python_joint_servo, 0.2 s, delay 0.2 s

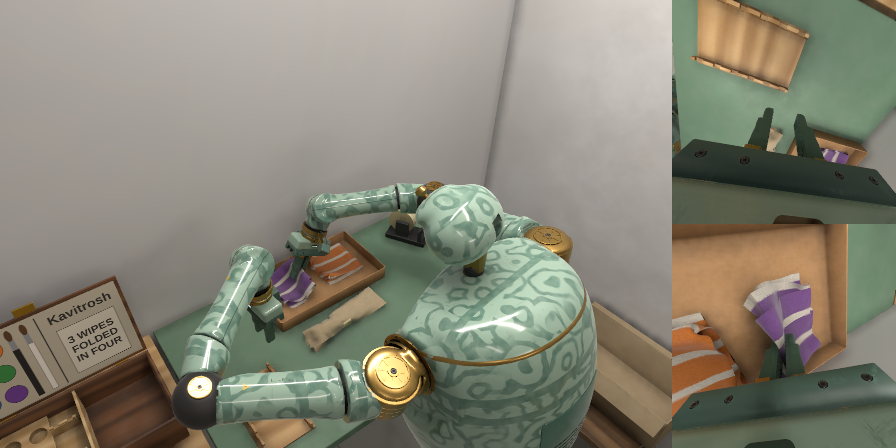R joints 101 6 -94 57 126 -70 73, 637 64 41, 6 48 -88, 10 87 48, 7. L joints 122 64 -96 120 139 -115 6, 454 283 141, 1 -1 -100, 100 1 1, 31. Torso joints 199. Base. Camera -262 641 1087, 60 -49 -64, -65 -76 -4
right.servo_j([1.767, 0.098, -1.646, 1.002, 2.192, -1.228, 1.269])
right.gripper.move(0.007)
left.servo_j([2.126, 1.111, -1.668, 2.101, 2.432, -2.006, 0.099])
left.gripper.move(0.031)
torso.move(0.199)
base.move(0.000, 0.000, 0.000)

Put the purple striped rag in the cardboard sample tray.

right.servo_j([1.739, 0.145, -1.641, 1.040, 2.174, -1.207, 1.238])
right.gripper.move(0.005)
